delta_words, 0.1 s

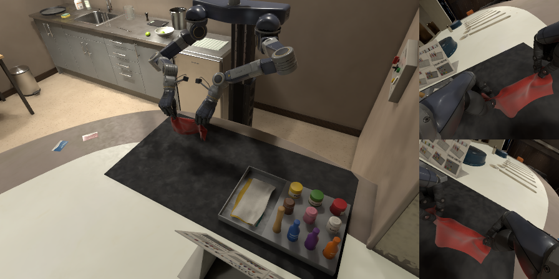R -217 818 1089, 22 97 -13, -43 -3 -90, 0, tips 15 39 126, 16 52 126, 6 45 62, -10 43 56, -22 42 51. L -84 818 1029, -23 97 10, 46 2 89, 0, tips 17 -38 123, 21 -51 125, 6 -45 63, -10 -43 56, -22 -42 51. Base. Camera 989, -3 67 74, 100 4 0

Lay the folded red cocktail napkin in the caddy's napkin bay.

R right 0 tipaway 0t502524491i504479492m500500500r500500500l500500500 L right 0 tipaway 0t501484494i499515493m500500500r500500500l501500500 B535538510
